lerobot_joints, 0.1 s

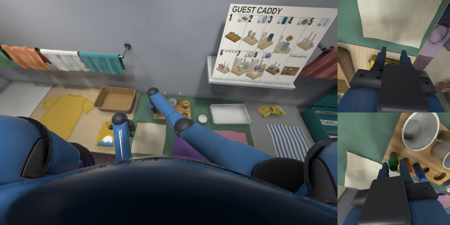R joints -38 39 44 0 -84 0, 530 135 106, 0 0 -100, 62 -79 0, 32. L joints 16 -15 121 0 -106 -106, 328 284 126, 0 -1 -100, -100 0 0, 41. Torso joints 794. Base. Camera 95 5 900, 47 3 -88, 7 -100 0
{"right_j1.pos": -37.8, "right_j2.pos": 39.4, "right_j3.pos": 44.2, "right_j4.pos": 0.2, "right_j5.pos": -83.7, "right_j6.pos": -0.3, "right_grip.pos": 34, "left_j1.pos": 15.7, "left_j2.pos": -15.0, "left_j3.pos": 120.9, "left_j4.pos": 0.2, "left_j5.pos": -106.2, "left_j6.pos": -105.6, "left_grip.pos": 43, "t1.pos": 793.5, "forward.pos": 0.0, "left.pos": 0.0, "turn_left.pos": 0.0}

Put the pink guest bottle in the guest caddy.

{"right_j1.pos": -37.8, "right_j2.pos": 38.9, "right_j3.pos": 45.6, "right_j4.pos": 0.2, "right_j5.pos": -84.6, "right_j6.pos": -0.3, "right_grip.pos": 34, "left_j1.pos": 15.7, "left_j2.pos": -15.0, "left_j3.pos": 120.9, "left_j4.pos": 0.2, "left_j5.pos": -106.2, "left_j6.pos": -105.6, "left_grip.pos": 43, "t1.pos": 793.6, "forward.pos": -0.2, "left.pos": -0.1, "turn_left.pos": 0.0}
